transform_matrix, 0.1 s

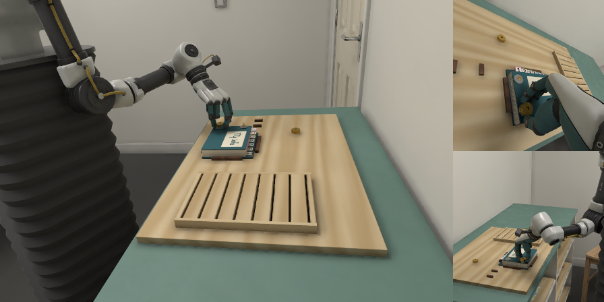R 347 -379 61, 0 -1 -100, -9 -100 1, 19, tips 4 28 123, 25 60 125, 6 65 126, -9 41 57, -22 41 51. Base. Camera -332 -1018 404, 66 61 -43, 64 -76 -9
matrix: 0.996 -0.093 -0.001 0.347 -0.093 -0.996 -0.010 -0.379 0.000 0.010 -1.000 0.061; gripper: 0.019; thumb: 0.004 0.028 0.123; index: 0.025 0.060 0.125; middle: 0.006 0.065 0.126; ring: -0.009 0.041 0.057; little: -0.022 0.041 0.051
base: 0.000 0.000 0.000

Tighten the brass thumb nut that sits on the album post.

matrix: 0.996 -0.089 -0.001 0.345 -0.089 -0.996 -0.008 -0.379 -0.001 0.008 -1.000 0.061; gripper: 0.032; thumb: 0.011 0.023 0.124; index: 0.025 0.071 0.124; middle: 0.006 0.070 0.125; ring: -0.009 0.040 0.061; little: -0.021 0.038 0.054
base: 0.000 0.000 0.001
